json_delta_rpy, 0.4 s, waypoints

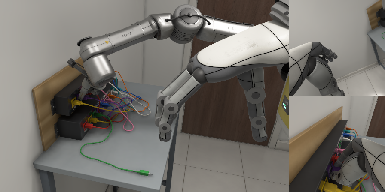R 821 -127 144, 54 -12 -83, -18 -98 2, 4, tips 16 37 134, 17 65 136, 7 49 67, -11 47 60. L 462 404 397, 0 0 -100, -100 0 0, 104, tips 9 10 133, 25 -112 135, 6 -113 135, -11 -113 131. Base. Camera 535 696 585, 6 -89 -46, -100 -8 4

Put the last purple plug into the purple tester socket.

{"right": {"position": {"x": -3.4, "y": 0.6, "z": -0.5}, "rotation": {"roll": -0.1, "pitch": 0.1, "yaw": 0.0}, "grip": 0.00, "thumb": {"thumb_x": 5.9, "thumb_y": 39.4, "thumb_z": -19.8}, "index": {"index_x": 9.0, "index_y": -41.3, "index_z": -24.0}, "middle": {"middle_x": -0.1, "middle_y": 0.1, "middle_z": 0.0}, "ring": {"ring_x": 0.0, "ring_y": 0.1, "ring_z": 0.0}}, "left": {"position": {"x": 1.2, "y": -0.3, "z": -0.4}}}
